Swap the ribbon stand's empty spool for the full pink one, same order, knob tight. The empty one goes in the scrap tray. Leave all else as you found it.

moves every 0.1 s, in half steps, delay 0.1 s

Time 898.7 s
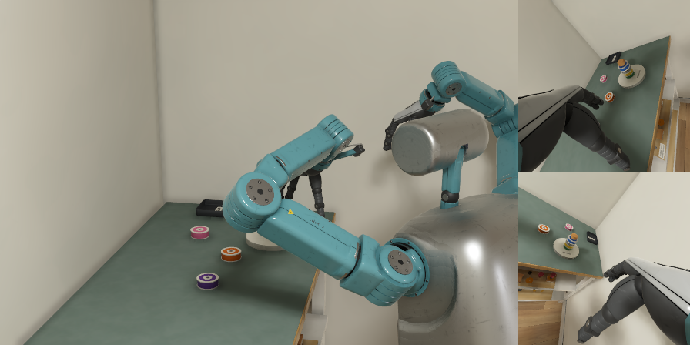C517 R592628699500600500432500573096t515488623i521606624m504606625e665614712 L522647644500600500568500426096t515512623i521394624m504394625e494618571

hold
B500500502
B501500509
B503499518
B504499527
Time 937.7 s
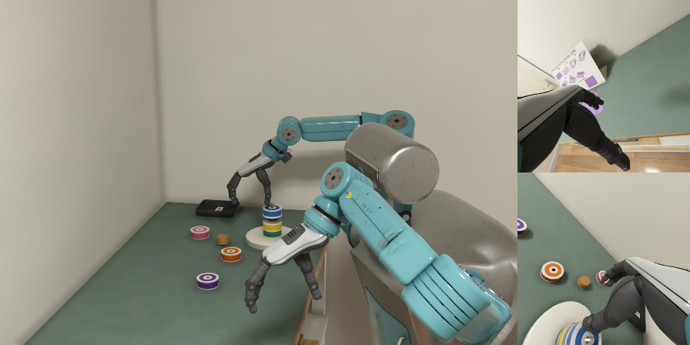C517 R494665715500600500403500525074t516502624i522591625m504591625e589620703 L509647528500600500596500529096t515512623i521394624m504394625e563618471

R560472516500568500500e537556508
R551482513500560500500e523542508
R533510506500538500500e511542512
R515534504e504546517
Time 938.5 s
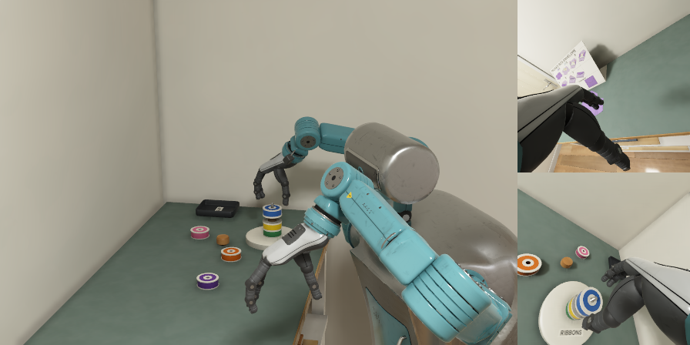C517 R505666718500600500421500562074t516502624i522591625m504591625e595637707 L509647528500600500596500529096t515512623i521394624m504394625e563619471

R500500500
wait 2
R499506498t500506500i500494500m500495500e498508504
R499510498e496518508
R497518500i500494500m500495500e495524511
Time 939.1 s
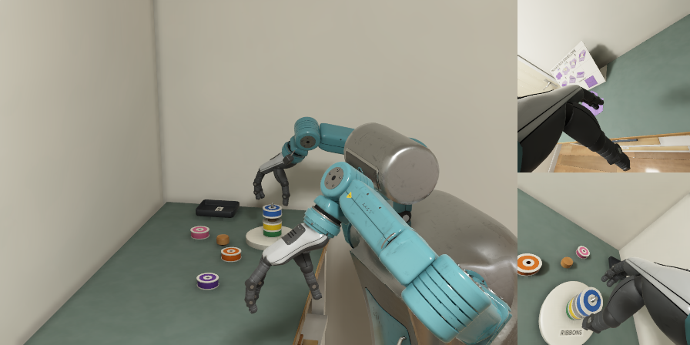C517 R505667718500600500421500562069t516504624i521589625m504589625e595639708 L509647528500600500596500529096t515512623i521394624m504394625e563619471

R497524500t499505500i500494500m500495500e497526510
R500526500t499505500i500494500m500495500e500526507
R500524500i500495500m500495500e499526506
R500518500t500504500i500495500m500495500e497524507
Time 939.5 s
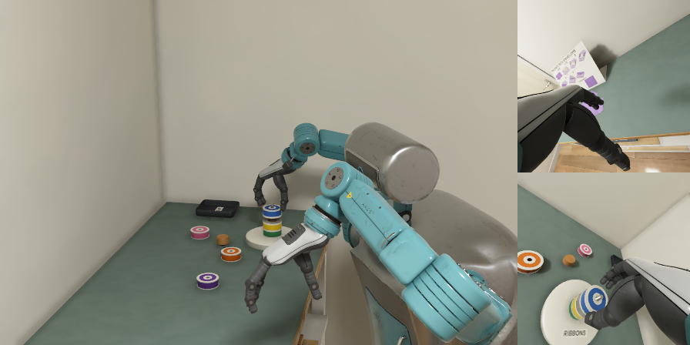C517 R505672718500600500421500562056t515510624i521581625m504583625e595644710 L509647528500600500596500529096t515512623i521394624m504394625e563618471

R500514500t500504500i500495500m500495500e496522505
R500508500t500504500i500495500m500495500e495520506
Rt500504500i500495500m500495500e495518506
R500502500t500499500i499500500m500499500
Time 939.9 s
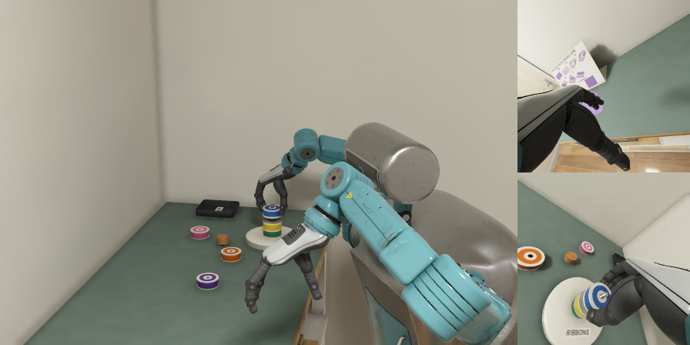C517 R505674718500600500421500562048t515514624i521576625m504577625e594648711 L509647528500600500596500529096t515512623i521394624m504394625e563618471

Rt501505500i500498500m500499500
Rt501511499i500495499m500498499
Rt501514498i500492499m500496499
hold
Rt500514498i499491499m500494499
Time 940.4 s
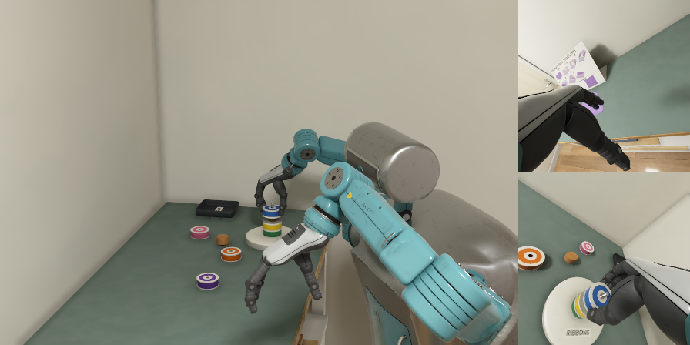C517 R505675718500600500421500562045t515516624i521576625m504577625e594649711 L509647528500600500596500529096t515512623i521394624m504394625e563618471

hold
R500490500e492508503
R500474500e483516510
R500456500e475510513
R500440500e475490513
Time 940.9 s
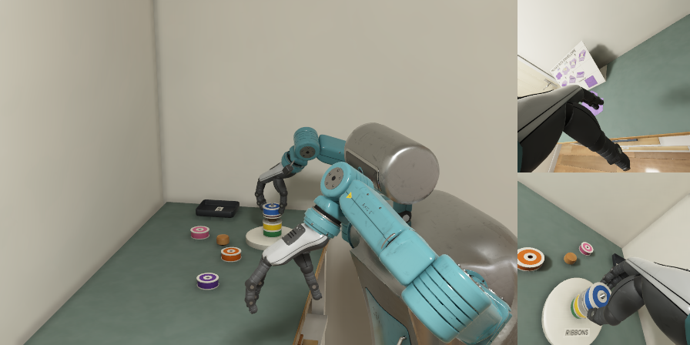C517 R505671718500600500421500562045t515516624i521575625m503576625e591651713 L509647528500600500596500529096t515512623i521394624m504394625e563619471

R496436508e474478511
R491438521
R482474544
R473528568
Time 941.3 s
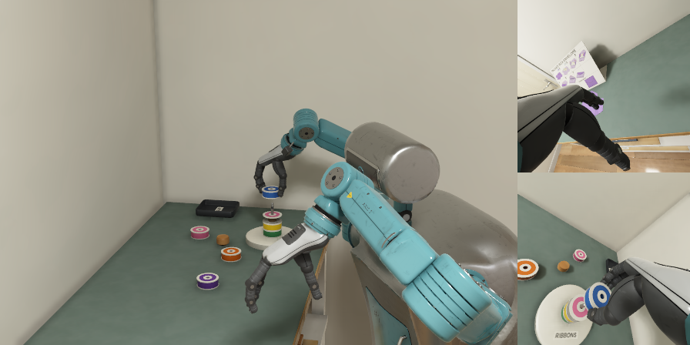C517 R504659721500600500421500562045t515516624i521575625m503576625e585646715 L509647528500600500596500529096t515512623i521394624m504394625e563618471

R467568585
R463584590
R464586587
R467584585e475524510
